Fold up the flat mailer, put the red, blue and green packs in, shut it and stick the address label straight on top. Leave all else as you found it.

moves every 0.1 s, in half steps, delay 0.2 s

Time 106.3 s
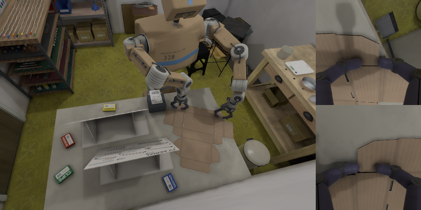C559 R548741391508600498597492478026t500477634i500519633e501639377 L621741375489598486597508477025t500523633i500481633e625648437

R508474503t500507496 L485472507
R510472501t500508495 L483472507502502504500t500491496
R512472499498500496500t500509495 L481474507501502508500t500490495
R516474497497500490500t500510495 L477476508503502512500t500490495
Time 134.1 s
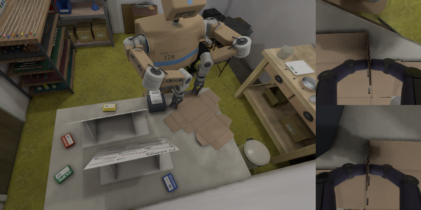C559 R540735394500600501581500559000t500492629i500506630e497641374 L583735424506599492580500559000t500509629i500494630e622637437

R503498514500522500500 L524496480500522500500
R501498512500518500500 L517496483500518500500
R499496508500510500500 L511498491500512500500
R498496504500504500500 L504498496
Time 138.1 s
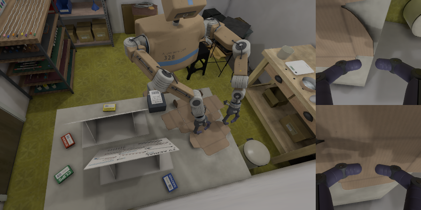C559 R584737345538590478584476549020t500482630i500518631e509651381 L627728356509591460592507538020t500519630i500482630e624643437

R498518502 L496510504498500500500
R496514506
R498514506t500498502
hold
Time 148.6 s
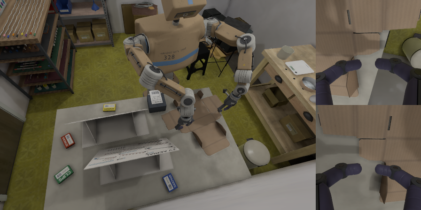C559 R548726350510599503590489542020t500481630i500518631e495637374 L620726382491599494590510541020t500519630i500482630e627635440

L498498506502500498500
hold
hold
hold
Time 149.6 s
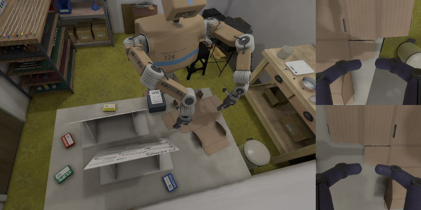C559 R547726351508600504591491541020t500481630i500518631e496637374 L620726384492600496590508542020t500519630i500482630e627635439

R500522502 L500522502
R500548502 L502548502500502500500
R502560504 L504562502
R502558504500502500500 L502560500
R500546504 L500546502
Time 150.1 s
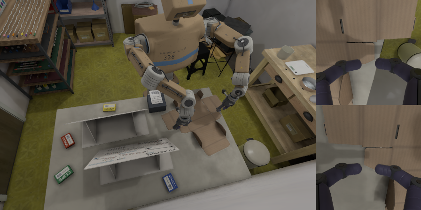C559 R547732350508600504591491542020t500481630i500518631e497640374 L620732384492600497591508541020t500519630i500482630e626639438

R500530504 L498530504
R498512504 L498512504
R500504504 L498502504
R502502506 L494502502i500500501
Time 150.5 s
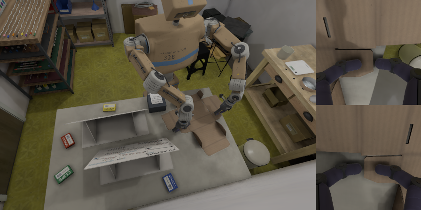C559 R548743351508600504591491541020t500482630i500518630e499648375 L621743383492600497591508541020t500518630i500482630e625647437

R506500506t500500501 L490502499
R511500509 L486500497
R511498509i500502502 L484500499t500501501
R507492509 L486494499
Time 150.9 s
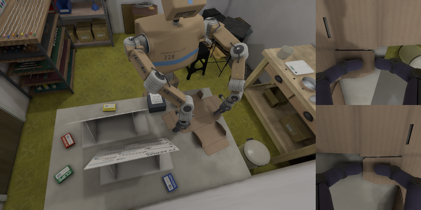C559 R548743351508600503591491541019t500482629i500517630e500648375 L620743383493600496591508541018t500518629i500483630e624647436

R505486508t500501501 L488486501
R504482506 L490482501t500497499
R504478506t500504499i500500499 L492480501t500495498
R505476508t500505498 L490476501t500494498
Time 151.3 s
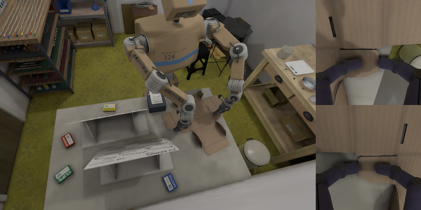C559 R550742352508600503591491541024t500478632i500518631e501648376 L618742382493600497591508541024t500523632i500482631e623647436

R507472511t500506497e510482505 L488470501t500493498
R511470511502498498500t500507496e510480505 L484470499498500504500t500492497
R513472511502498494500t500508496e502488500 L482472497497500508500
R515474513505500490500t500509495e494492498 L480474496497502512500t500491496
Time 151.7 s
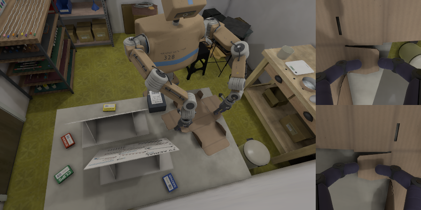C559 R551737352508600503591491541025t500477632i500518630e501643376 L618737382493600496591508541024t500523632i500482631e624643437

R519474514507500487500 L476474494493502513500t500490495
R519482514507498485500t500509496 L476482494493500515500t500491496
R521484514507498483500t500507499 L474484494493500515500
R521488514507500483500t500504501 L472488494493502515500
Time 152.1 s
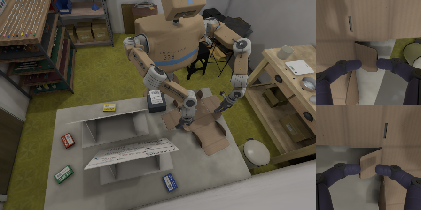C559 R554731353515599507590484540019t500482627i500518630e497641374 L615731381485599493590516541019t500517628i500482631e627641439

R523490514507500483500t500500503 L472490494493502517500t500500502
R525494516510500481500t500497504 L471494492492500519500t500502504
R529500516510500479500t500495505 L469500490490500523500t500504505
R531506516510500479500t500493506 L467506489490500523500t500506506
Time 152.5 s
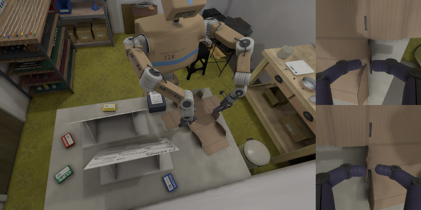C559 R558729355525596511588472540013t500489625i500518630e494641373 L610729379475596489588527539013t500511625i500482631e630641440

R531508518510500479500t500491508 L467510489490500521500t500509507
R531508518507500483500t500494504 L465508487493500517500t500507504
R529510518505500486500t500495502 L465510489493500511500
R529516518503500492500t500497501 L467516491495500508500t500503501
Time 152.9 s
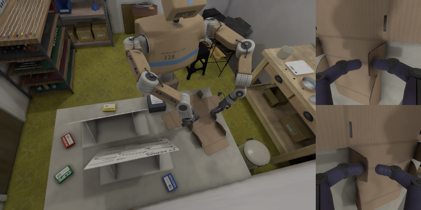C559 R565730359540590518582457537019t500483630i500518630e490646371 L603730375460590482582543537018t500516630i500482631e633646442

R527522516502500494500 L469522492498500506500
R523524514t500500499 L475522492
R517522511500500496500t500501499 L478522494498500502500t500499499
R509514509t500502499 L488514499
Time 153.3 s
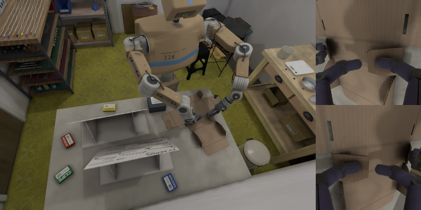C559 R573735362546586521579450536023t500478632i500518630e494653372 L595735372454586480579550535023t500521632i500482631e630652440

R504506504t500502499 L494508502t500498499
R502504504 Lt500498499
Rt500502499 L498502502500500502500
L496502502
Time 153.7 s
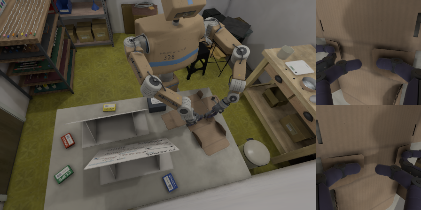C559 R575737363547586521578449536022t500480631i500518630e495655373 L594737371454586479579551535022t500520631i500482631e629654439

R500500504 L496500502t500499500
R498492504502500498500 L496490504t500499500
R496478502 L500478504
R488458499 L508458507t500499500
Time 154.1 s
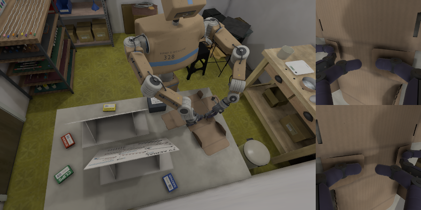C559 R575737363547586521578449536020t500481630i500518630e495655373 L594737371454586479579551536020t500519630i500482631e629654439

R482446497 L513446511
R472444494 L523442516
R465446489 L532446521t500501500
R453456488498500504500 L540458527502500496500
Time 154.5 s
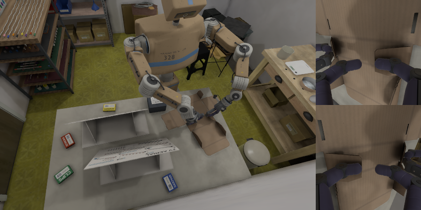C559 R573730362547586521578448535020t500482630i500518630e492650371 L595730372453586479578551535019t500518630i500482631e632650441

R441466489497500510500e468464494 L547468538505500492500
R418480492495500516500e460460495 L558478555507500485500
R404492495490498521500 L567492569510500479500
R398500498488498525500 L568500576512500475500
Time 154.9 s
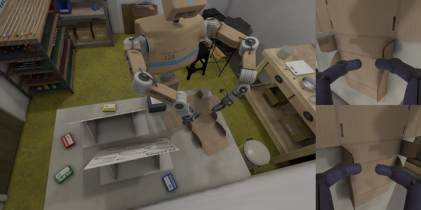C559 R563721359545587520580451536020t500482630i500518630e482643369 L604721377456587480580548536020t500519630i500482631e639642447

R396508500488500529500 L566508579514500473500
R401524506488500531500 L558522579514500471500e513482519
R407536513488500531500 L552536578514500469500e507486513
R425534512490500527500 L539534563512500475500e504500504
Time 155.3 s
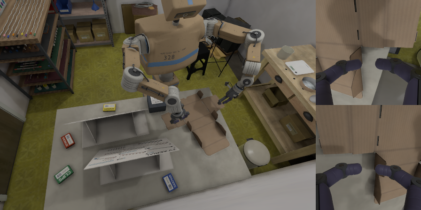C559 R542721358529595512586469539020t500482630i500518630e472636368 L619721393472595487587531539020t500519630i500482631e646637455

R445526510492500521500 L528524546510500481500e502506500
R469512508 L514512527e496502496
R490502503498500504500 L503502510502502496500e494500494
R498498502 L498498504
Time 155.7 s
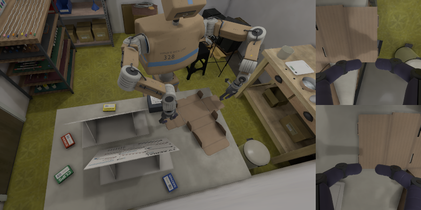C559 R524729360509600504591490541020t500482630i500518630e469635368 L630729407491600496591510541020t500519630i500482631e649635458

L498498502
R498502504 L498502504
R495518508 L493518508
R495538512 L491536509
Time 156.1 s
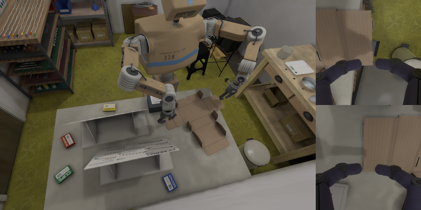C559 R523729360508600503591491541020t500482630i500518630e470635368 L630729408492600496591509541020t500519630i500482631e648635458

R495548512 L491546509
R495550512 L491550509
R497538508 L494538506
R500526506 L496524502
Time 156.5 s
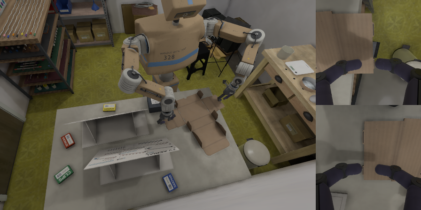C559 R522738362508600504591491541020t500482630i500518630e470642367 L629738409492600497591509541020t500519630i500482631e649641457

R500512502 L498510502
R500502502 L498502502
R504500504t500499501i500500501 L494500502
R508500507 L490500499
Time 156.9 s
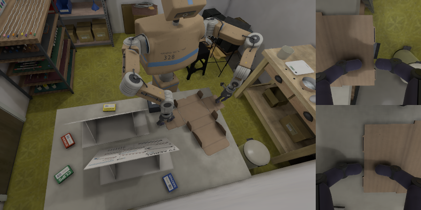C559 R522743362508600504591491541020t500482629i500518630e471644367 L628743409492600496591509541020t500519630i500482630e649644456

R511500507 L488498497
R513500509i500501502 L486496495
R510494507 L488492497t500499500i500497502
R506486506i500502502 L492486497500500500500
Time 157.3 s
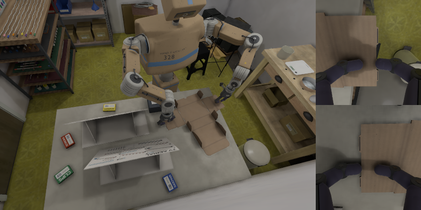C559 R524743363508600503591492541020t500480630i500517630e473644367 L626743409492600496591509541020t500520630i500484630e648644455

R504482504t500503500i500501500 L494482498t500495499
R506480504t500505499i500500499 L492478499t500494498i500500499
R508476507t500506498 L490474499i500501499
R509470509t500507497e508480503 L486472499t500493497
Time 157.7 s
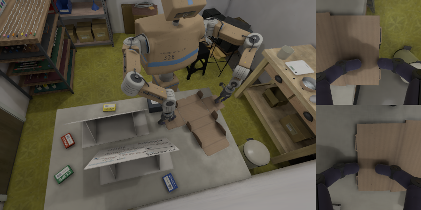C559 R525741363508600503591492541025t500477632i500518631e473643367 L626741408492600497591508541025t500522632i500481631e647642455

R513470509502500496500t500509496e504480502 L484472497498500504500t500492496
R515472509505500492500t500510495 L482472495495500508500t500491495
R519474510505500488500t500511495 L479474492495500512500t500490495
R523474512507498485500t500511494 L477476490493500515500t500490495
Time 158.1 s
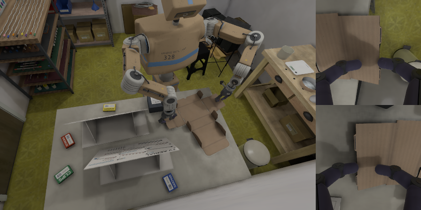C559 R526736364508600504591491541025t500476633i500518631e473639368 L625736408492600496591509541024t500523632i500482630e648640456

R525478514508498481500t500512495 L473480490493502517500t500490496
R527484514508500481500t500511496 L473486490493502517500t500490497
R525492512507500483500 L473492490493500517500t500494500e507504509
R523500512507500487500t500502502 L477498492493500515500t500498503
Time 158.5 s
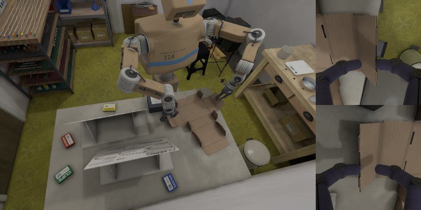C559 R529731365518598508590481540019t500482627i500518631e468638368 L621731407483598492589519541019t500517627i500482630e650639459

R517512509505500490500t500498504 L482512495495500510500t500502505
R511526507t500495507 L486528495t500505506
R510536505500500500500t500491509 L486538497500500498500t500509509
R510540505498500504500t500489509 L488542497502500496500t500512510
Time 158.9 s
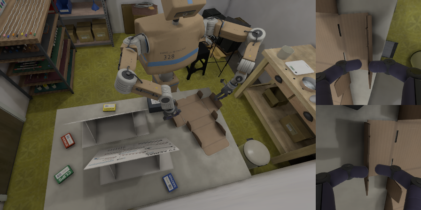C559 R534730367527596512587470539009t500493621i500518631e465640367 L617730405473596487587530540009t500508622i500482630e652640461

R508524507498500506500t500493504 L490524499502500496500t500508504
R503516508498500504500t500495503 L492516501500500494500t500505502
R502508506t500498501 L494506504500500496500
L496500502
